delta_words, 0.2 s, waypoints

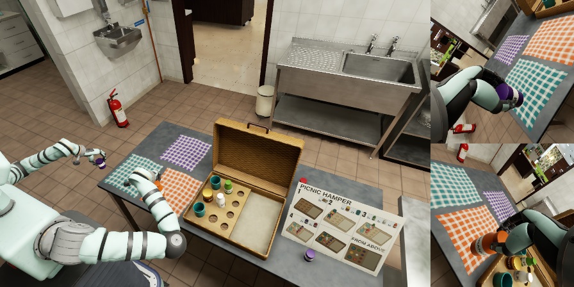R -330 897 650, 0 100 0, 15 0 99, 24, tips 13 20 104, 17 55 105, 4 58 105. L -671 912 817, 0 100 0, -69 0 -72, 29, tips 13 -17 104, 19 -59 105, 4 -60 106. Base. Camera 1944, -3 70 71, 100 5 0

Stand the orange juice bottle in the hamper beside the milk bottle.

R right 1 near 1 close 15t503532487i499482494m500486495 L up 1 near 1 tipaway 0 close 15t503467488i498521493m501512495 B511437500
